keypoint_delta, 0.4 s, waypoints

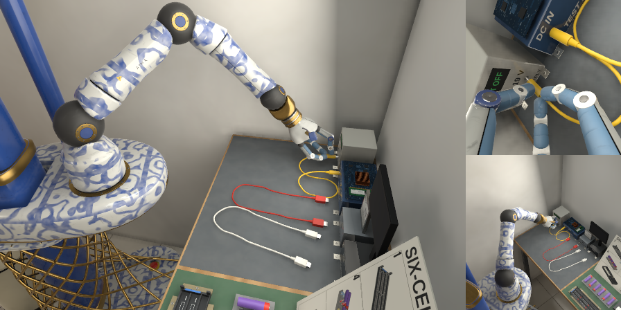R 264 614 777, 65 74 -16, -72 67 18, 9, tips 0 -21 147, 8 0 143, -7 0 142. Base. Camera 651, -2 62 79, 100 4 0

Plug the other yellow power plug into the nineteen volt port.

R505499499498504500504498499t500500500i485499492m514498492 B500500500
